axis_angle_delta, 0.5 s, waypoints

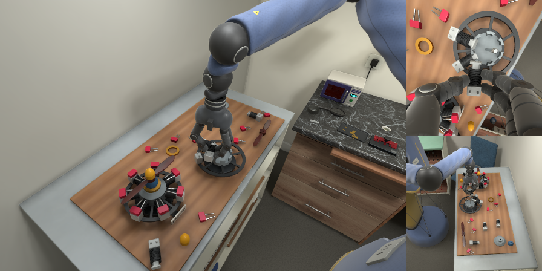R 620 -122 136, 1 0 -100, -85 -53 -1, 20, tips 0 -20 176, 15 22 177, -15 23 177. Base. Camera 249 267 672, 54 -51 -66, -66 -75 4

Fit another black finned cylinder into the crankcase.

position: -2.2 -0.4 -3.3; rotation: -0.02 0.19 -0.98 5.2; gripper: 0.5; thumb: 0.0 2.7 -1.3; index: 0.0 -2.1 -0.9; middle: 0.0 -2.2 -0.9
base: 0.0 0.0 0.0
